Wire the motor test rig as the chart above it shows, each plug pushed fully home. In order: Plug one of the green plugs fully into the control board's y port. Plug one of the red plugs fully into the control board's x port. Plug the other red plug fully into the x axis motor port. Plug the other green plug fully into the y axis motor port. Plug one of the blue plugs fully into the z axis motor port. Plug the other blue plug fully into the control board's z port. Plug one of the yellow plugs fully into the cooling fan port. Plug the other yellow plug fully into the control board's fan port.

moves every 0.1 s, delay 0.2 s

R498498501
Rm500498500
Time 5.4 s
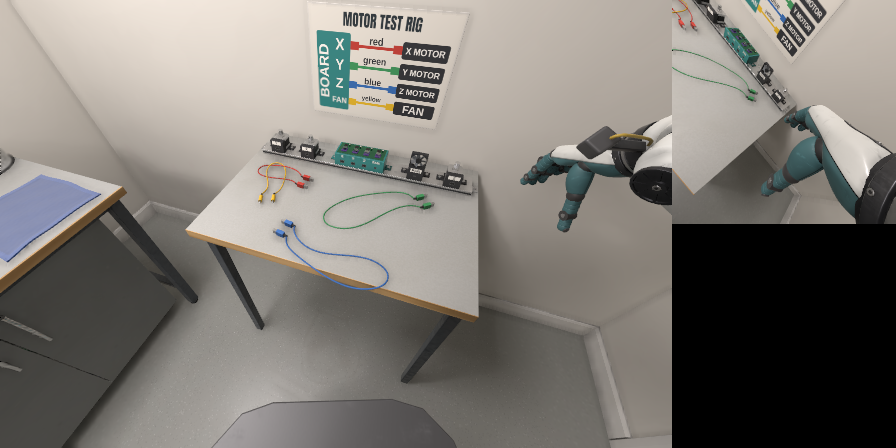C549 R595584335500600500495500600096t515488623i521606624m504606625r487607622l472604602e629568244 E499545

Ri498500500m500481499r500489501l500498501
Ri496500500m500456485r500458494l502476507
Ri495500500m502445462r502437467l506446496
Rm502459456r503449447l507439468
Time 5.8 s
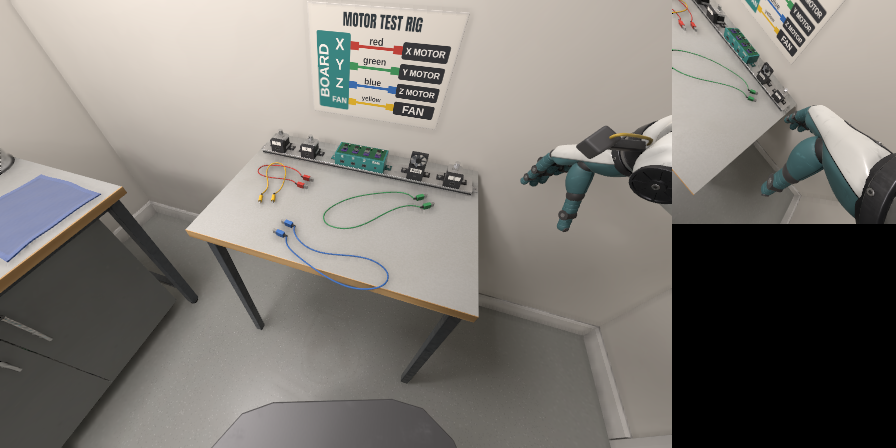C549 R595584335500600500495500600096t515488623i520606624m504594625r487599622l472602603e628570245 E499545

Ri498500500m502482469r502477457l505461455
Rl501489465
Rm500499494r500500496l500501484
Rt500501500i500499500m500500495r500500495l500501494
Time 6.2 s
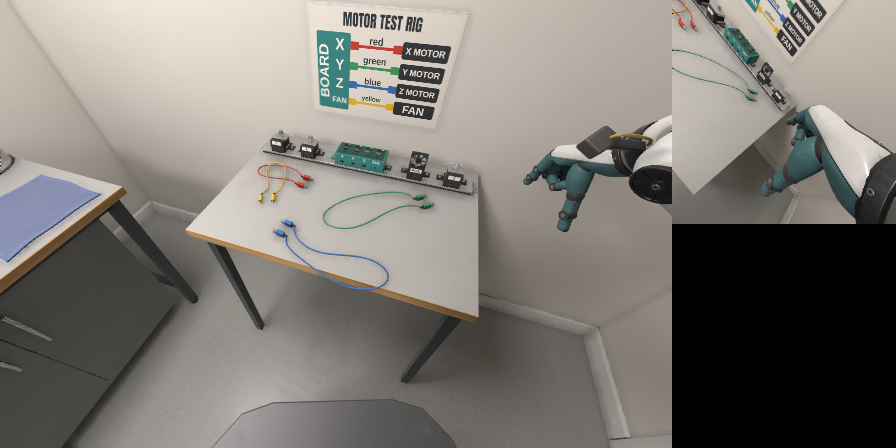C549 R595584335500600500495500600071t515488623i516605624m506544580r490540572l479537570e628570245 E499545

R498497500t500511501i500489501l501500497
R498494500t500514501i500488501
R498493500t500515501i500485501
Rt500513500i500486500
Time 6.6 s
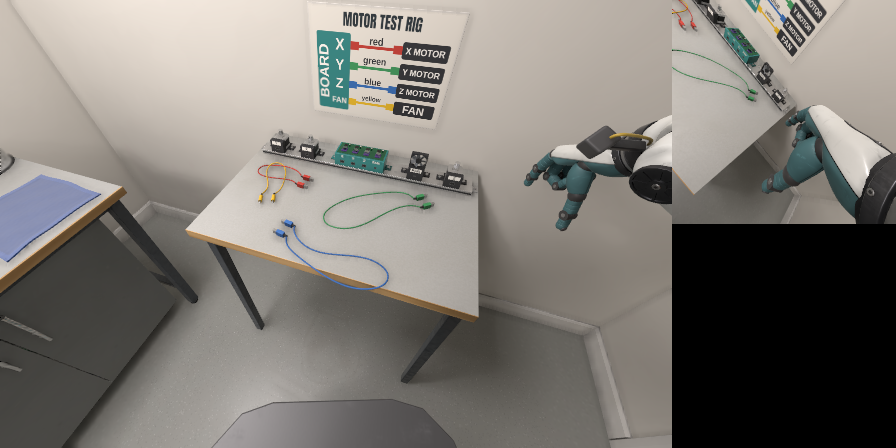C549 R595584335500600500495500600062t515494624i516598625m506544574r490540567l479539560e628570245 E499545

Rt500513500i500487500
Rt500513500i500488500
Rt500512500i500488500
Rt500510500i500488500
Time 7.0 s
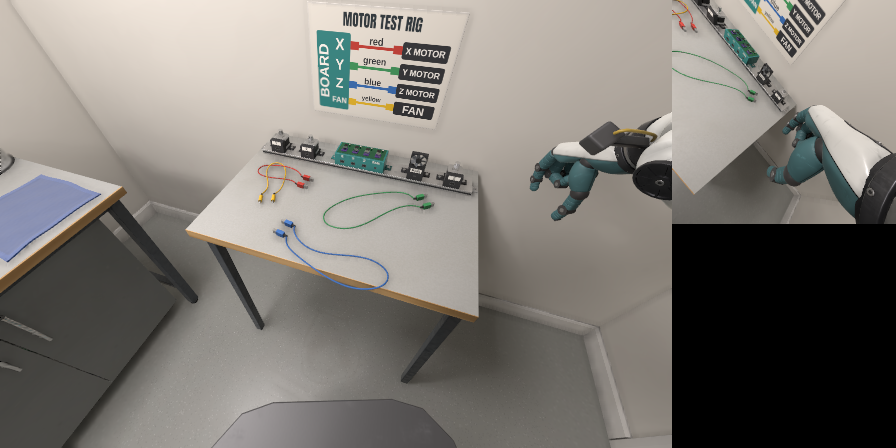C549 R595583335500600500495500600039t515509624i516582625m506544574r490540567l479539560e628571246 E499545

Rt500509500i500495500
Rt500504500i500496500
Rt500503500i499497500
Rt500504499i500495499r500501499l500500499
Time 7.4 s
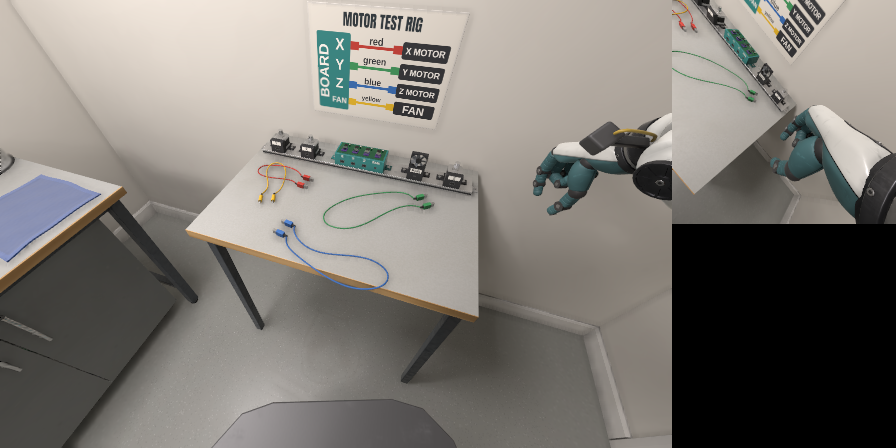C549 R595583335500600500495500600018t515524624i516570625m506543574r490540567l479539560e628571246 E499545

Rt500501500i500499500
R499495500t501508498i501492498
R499487500t501518495i502482495m500500497r500500497l500501498e497498503
R499477500t500505499i500495499m500500499r500500499l500501500e493498507
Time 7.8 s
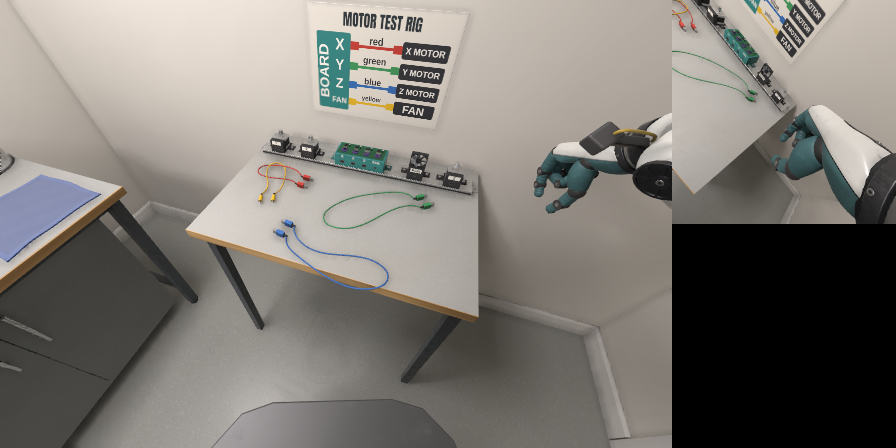C549 R595583335500600500495500600014t515526624i516566625m506543574r490540566l479539559e628571246 E499545

R498472501t499493502i499508502m500500501r500500501l500500501e490497510
R497476500e490495508
R497483501e492496506
Re496498503
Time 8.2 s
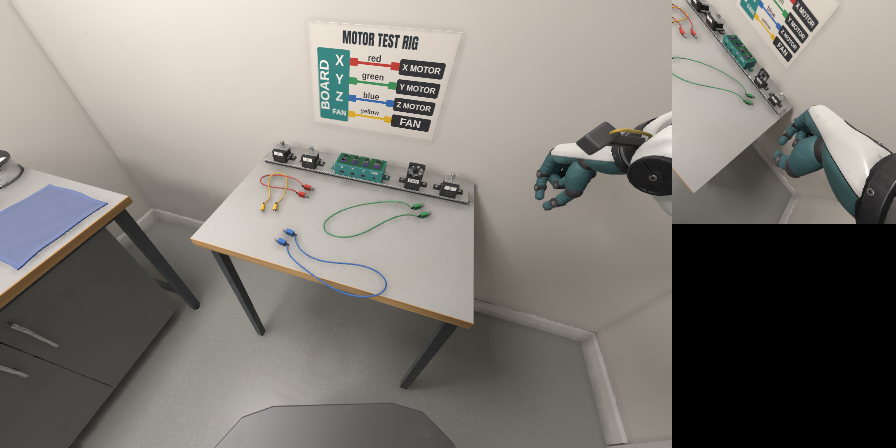C547 R595583338499600500495500600007t515531623i516562624m506543574r490540565l478539559e625578251 E499545

R499499501
hold
hold
hold
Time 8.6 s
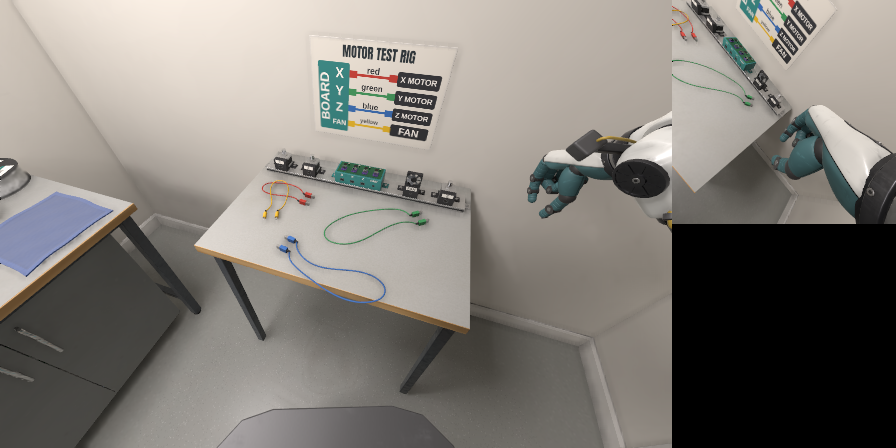C547 R595585339500600500495500600014t515526624i516566625m506544574r490540566l478539560e623582254 E499544

hold
B502502500
B507508500
B514516501
B521525501
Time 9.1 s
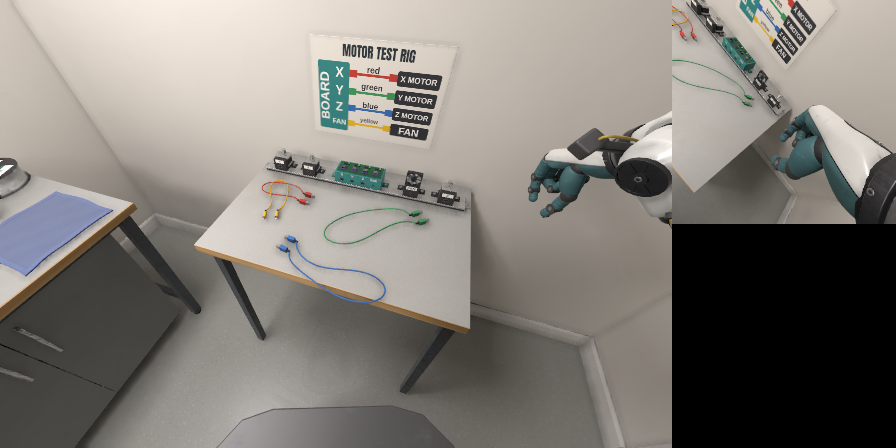C547 R595584339500600500495500600014t515526624i516566625m506544574r490540566l478539560e622582254 E499545

B528533501
B534540501
B538544502
B542549502
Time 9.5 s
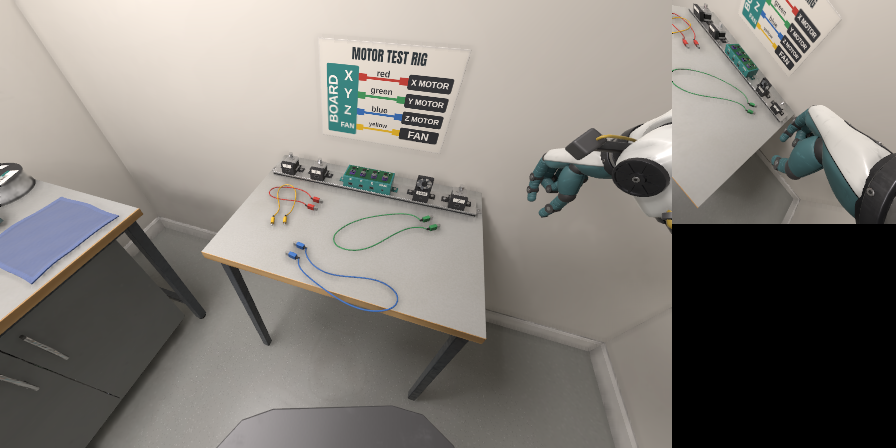C547 R594584339499600500495500600014t515526624i516566625m506544574r490540566l478539560e620583256 E499545

B544551502
B544551502
B543551502
B542549501
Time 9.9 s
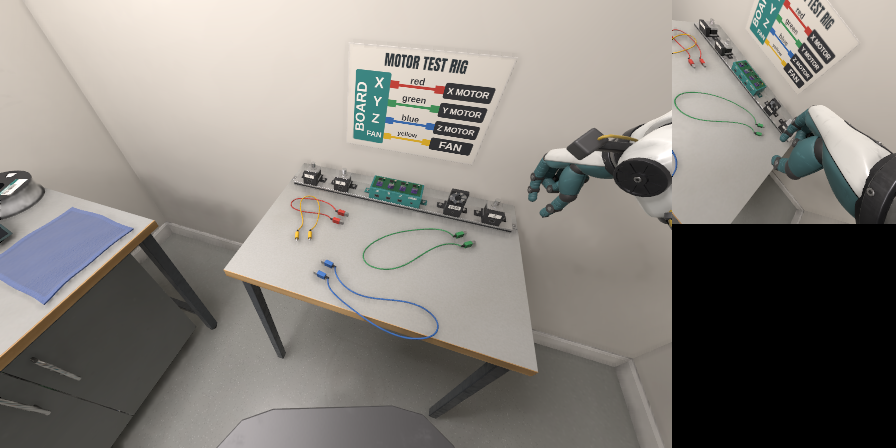C547 R595584339500600500495500600014t515526624i516566625m506544574r490540566l478539560e622582254 E499545

B539545501
B534540502
B529534502
B523526501
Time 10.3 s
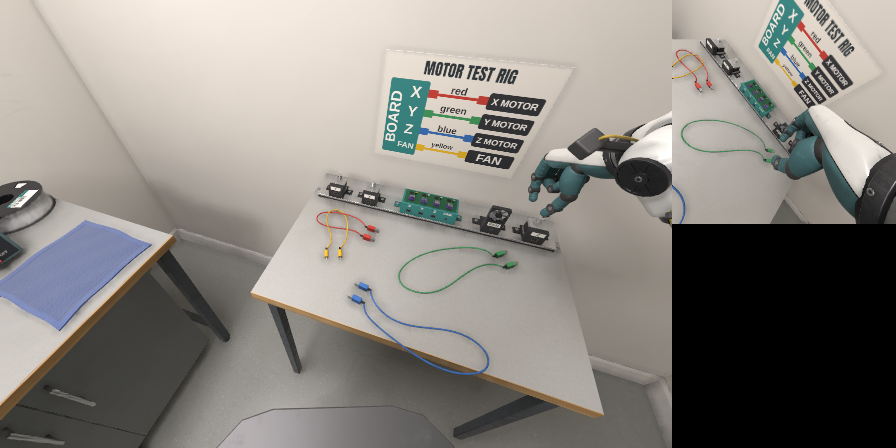C547 R596584339500600500495500600014t515526624i516566625m506544574r490540566l478539560e621582255 E499545

B516518500
B508510500
hold
hold
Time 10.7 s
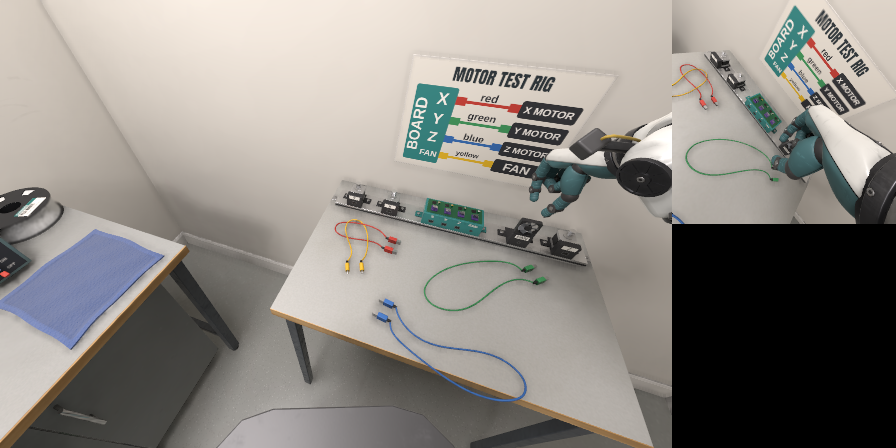C547 R596584339500600500495500600014t515526624i516566625m506544574r490540566l478539560e625581252 E499545

hold
hold
hold
hold
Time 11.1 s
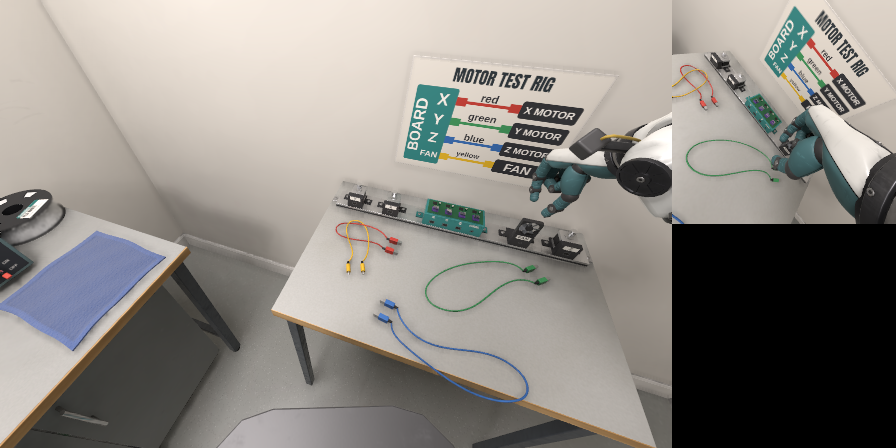C547 R596584339500600500495500600014t515526624i516566625m506544574r490540566l478539560e623581254 E499545

hold
hold
hold
E490500
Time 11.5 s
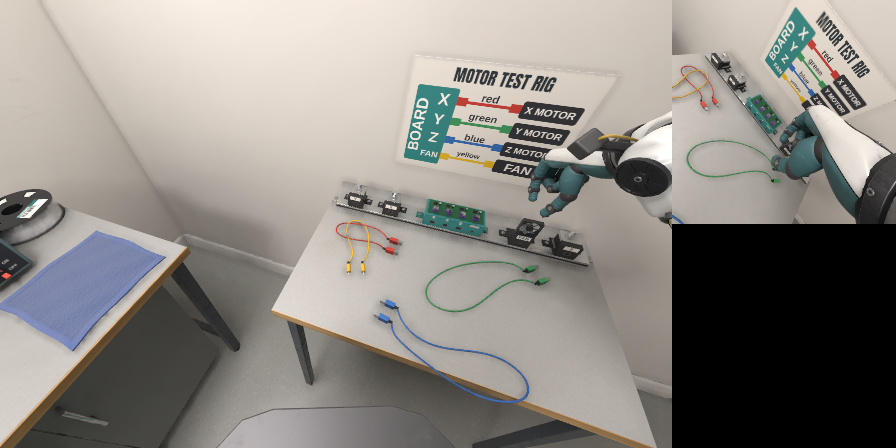C547 R595584339500600500495500600014t515526624i516566625m506544574r490540566l478539560e623582254 E499545

E465500
E433500
E407500
R498498500 E399500
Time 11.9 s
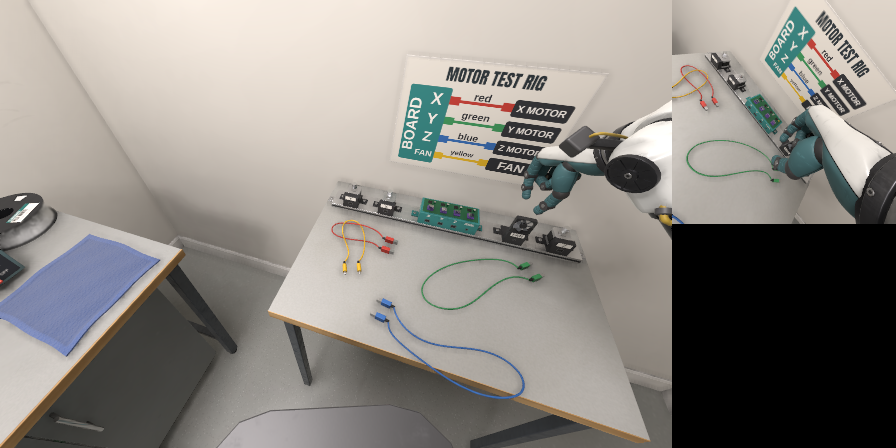C547 R591584343500600500491500600014t515526624i516566625m506544574r490540566l478539560e621582259 E496545

E412500
E443500
hold
hold
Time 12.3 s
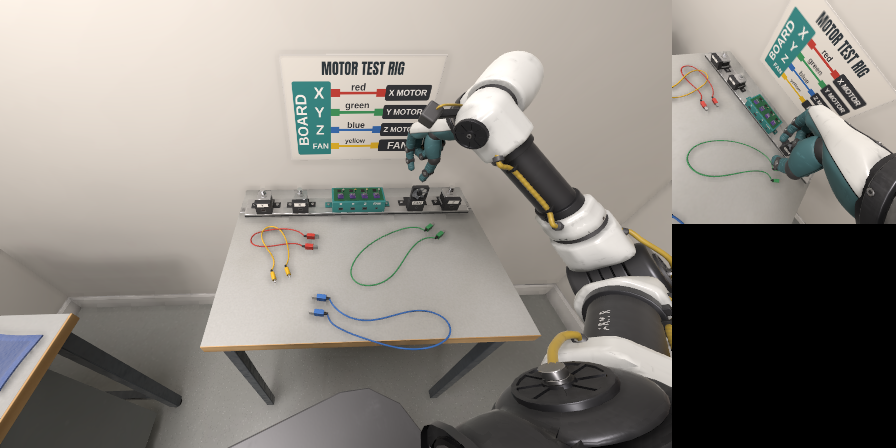C547 R539584366500600500454500589014t515526624i516566625m506544574r490540566l478539560e599582300 E474545

hold
hold
hold
hold
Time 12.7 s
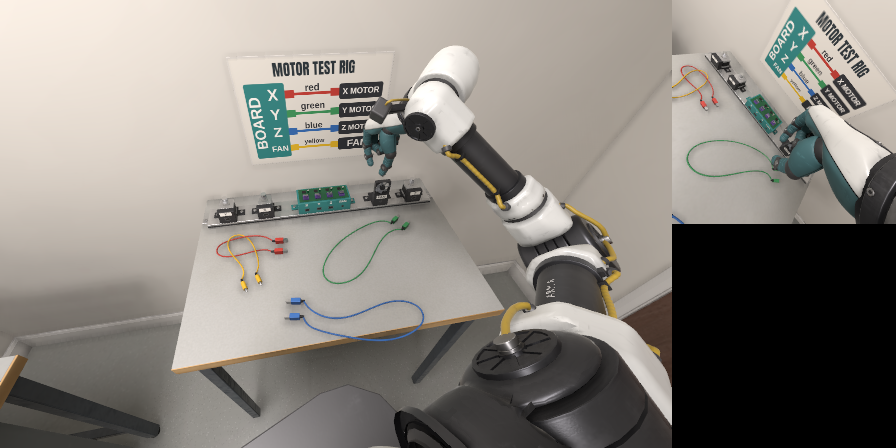C547 R525584369500600500446500584014t515526624i516566625m506544574r490540566l478539560e591582309 E468545

hold
R498498500500501500500
R499499502499503501500
R500501504498506503500
R501503507498509504500
R501505509497512506500
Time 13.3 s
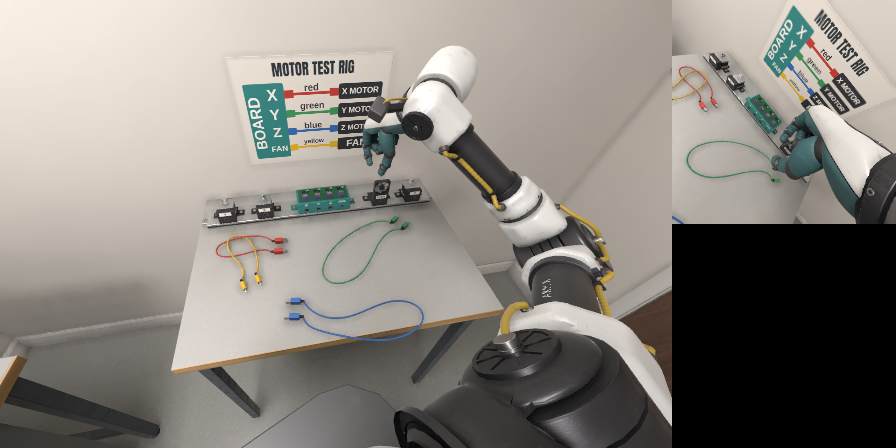C547 R524584370499600499448500585014t515526624i516566625m506544574r490540566l478539560e590583310 E468545

R501507512496515507500
R503508515495519508500
R504511517494522510500
R505514518493525511500
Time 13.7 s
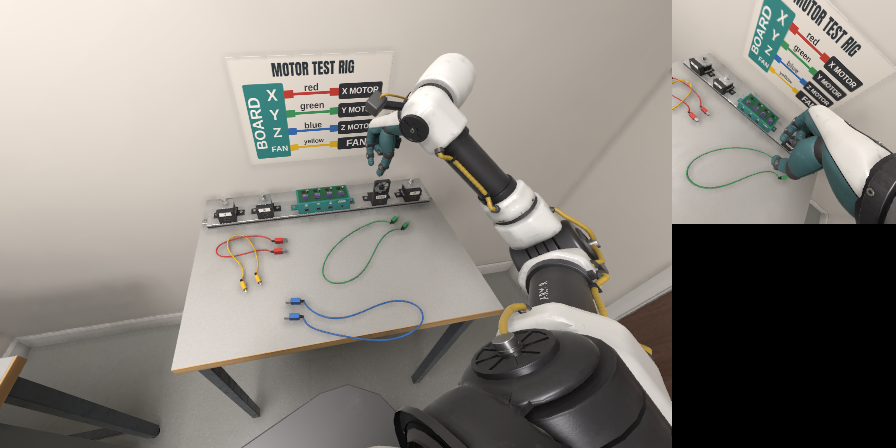C547 R525587374490599495463501593014t515526624i516566625m506544574r490540566l478539560e589585310 E468545

R506518519492528511500
R507521520491530512500
R508525520491532512500
R509528520491534512500
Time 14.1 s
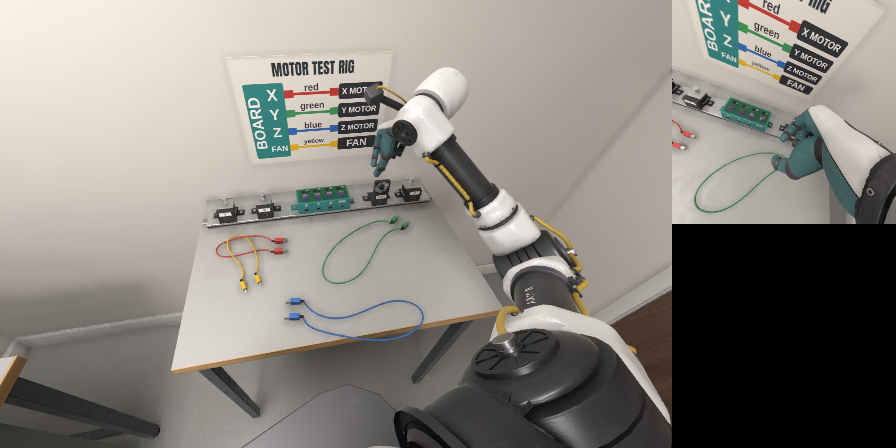C547 R527594381473596491497509600014t515526624i516566625m506544574r490540566l478539560e585591310 E468545

R510532519491537512500
R510536517490538512500
R511540514490540511500
R512543512490541510500
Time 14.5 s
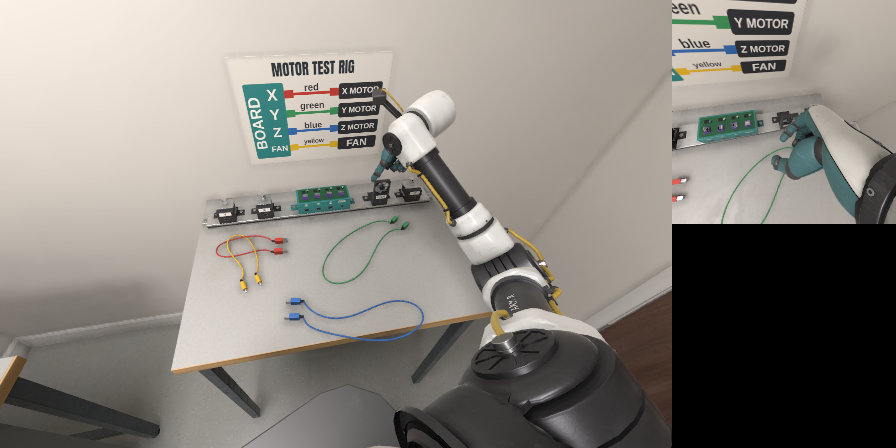C547 R530606390453588496540525588014t515526624i516566625m506544574r490540566l478539560e578598309 E468545

R512545508491541508500
R512547504492542506500
R513549500493543504500
R514549496495543501500
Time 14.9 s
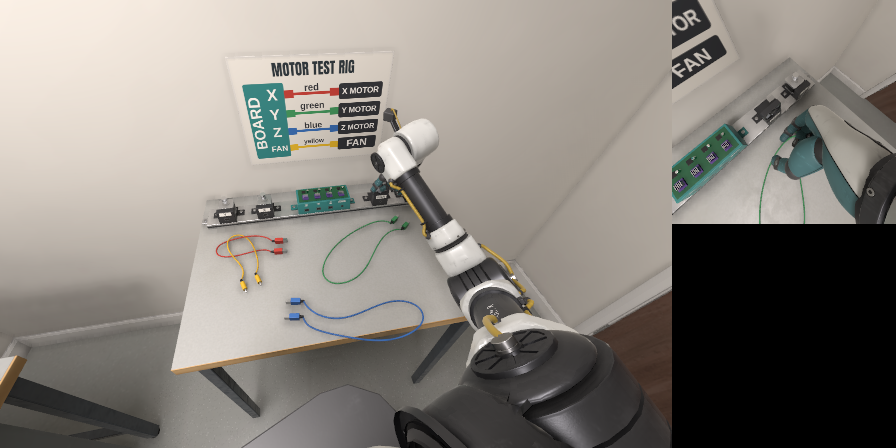C547 R534623395445582513575542550014t515526624i516566625m506544574r490540566l478539560e569607307 E468545

R514543493497541496500
R513534490499537491500
R511520490502530488500
R509509489504523486500
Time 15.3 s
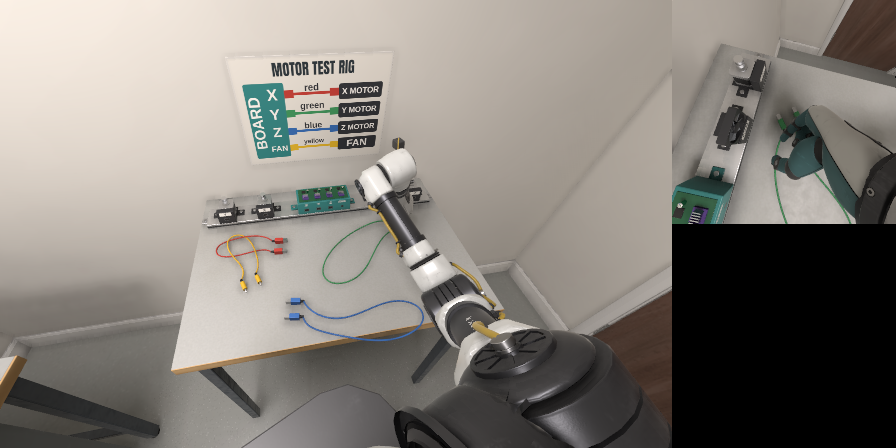C547 R540641395456583534589545505014t515526624i516566625m506544574r490540566l478539560e559615303 E468545

R507501490505519485500
R504497489505516484500
R501494490505514485500
R499492490505512486500
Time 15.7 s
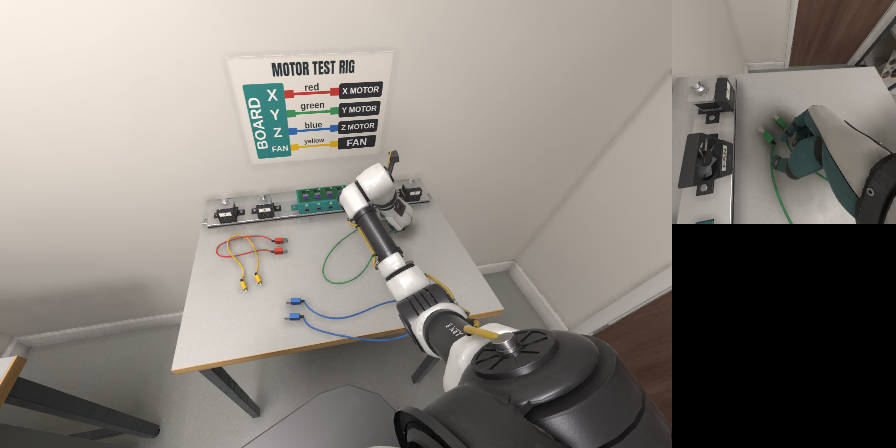C547 R546647392490586550592527472014t515526624i516566625m506544574r490540566l478539560e548619300 E468545

R498490490505511487500
R496490489505509488500
R495489490505508489500
R495490491505507490500
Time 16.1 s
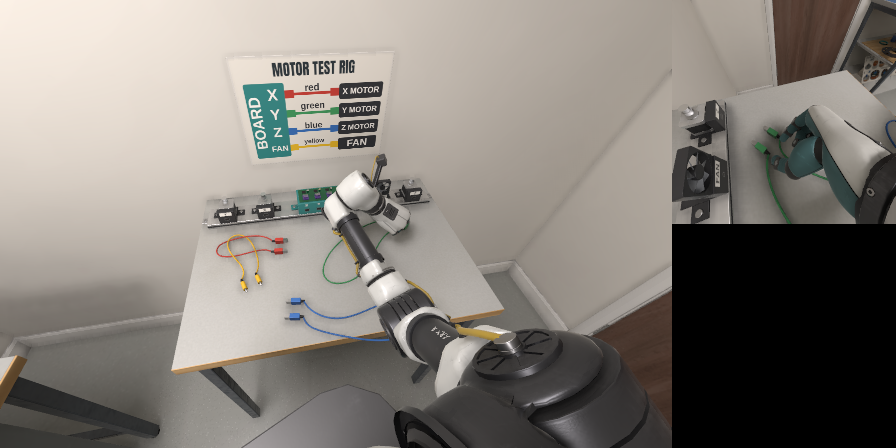C547 R546644388514582555590513458014t515526624i516566625m506544574r490540566l478539560e539621299 E468545

R494490493504506491500
R494492493503504493500
R495492494503503494500
R496494495503503496500
